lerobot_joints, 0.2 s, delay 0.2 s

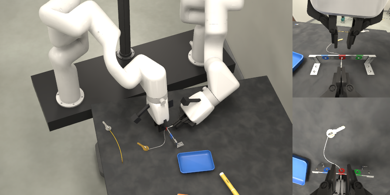R joints 24 2 7 123 0 49 117, 479 -80 75, 8 5 -99, -99 -6 -9, 26. L joints 31 12 -9 131 91 52 -136, 478 3 34, 6 -86 -51, -100 -7 -1, 2. Camera 1507 -576 1560, -60 26 -76, 39 92 0
{"right_j1.pos": 23.8, "right_j2.pos": 2.1, "right_j3.pos": 7.0, "right_j4.pos": 123.4, "right_j5.pos": -0.1, "right_j6.pos": 48.8, "right_j7.pos": 117.0, "right_grip.pos": 29, "left_j1.pos": 31.3, "left_j2.pos": 12.1, "left_j3.pos": -9.1, "left_j4.pos": 130.8, "left_j5.pos": 90.8, "left_j6.pos": 51.8, "left_j7.pos": -135.6, "left_grip.pos": 2}

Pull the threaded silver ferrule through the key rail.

{"right_j1.pos": 23.7, "right_j2.pos": -14.7, "right_j3.pos": 5.3, "right_j4.pos": 141.8, "right_j5.pos": 5.8, "right_j6.pos": 30.6, "right_j7.pos": 110.7, "right_grip.pos": 29, "left_j1.pos": 26.5, "left_j2.pos": 6.9, "left_j3.pos": -13.3, "left_j4.pos": 136.1, "left_j5.pos": 81.6, "left_j6.pos": 55.1, "left_j7.pos": -135.2, "left_grip.pos": 0}
